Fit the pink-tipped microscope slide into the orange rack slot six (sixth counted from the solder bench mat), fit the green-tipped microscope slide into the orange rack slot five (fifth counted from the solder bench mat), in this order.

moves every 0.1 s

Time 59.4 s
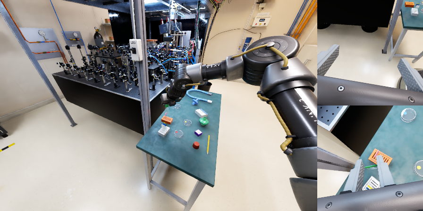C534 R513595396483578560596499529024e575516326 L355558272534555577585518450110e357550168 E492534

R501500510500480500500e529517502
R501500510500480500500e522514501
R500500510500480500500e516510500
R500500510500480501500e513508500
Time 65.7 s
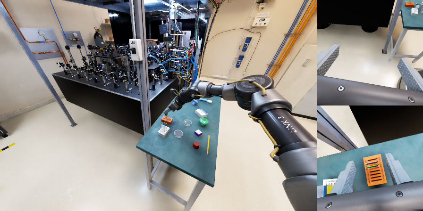C534 R515616406446578530548500588063e584543333 L355558272534555576585518450110e357550168 E492534

R512463492498499496500
R519462490497500494500
R521466489496500493500
R520472490496500494500
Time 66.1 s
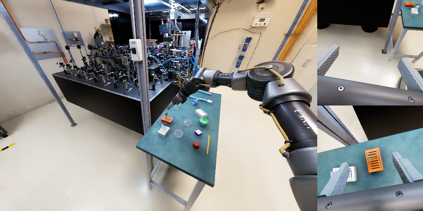C534 R521603402451583527548500588079e587531330 L355558272534555577585518450110e357550168 E492534

R515480492497500495500
R510487494498500497500
R505494497
hold
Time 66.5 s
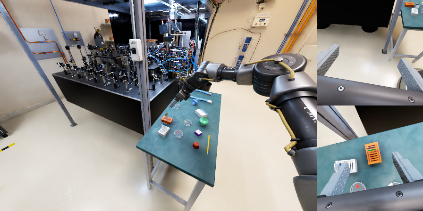C534 R525598400454585525548500588079e588525328 L355558272534555577585518450110e357550168 E492534

hold
hold
hold
hold
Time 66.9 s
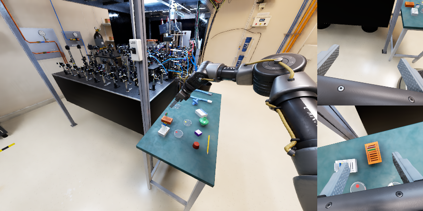C534 R525598400454585525548500588079e588525328 L355558272534555577585518450110e357550168 E492534

hold
hold
hold
hold
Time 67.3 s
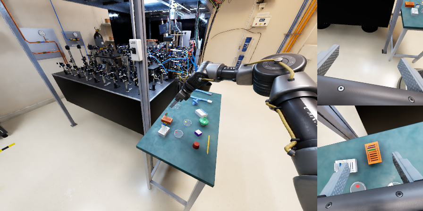C534 R525598400454585525548500588079e588525328 L355558272534555576585518450110e357550168 E492534

done
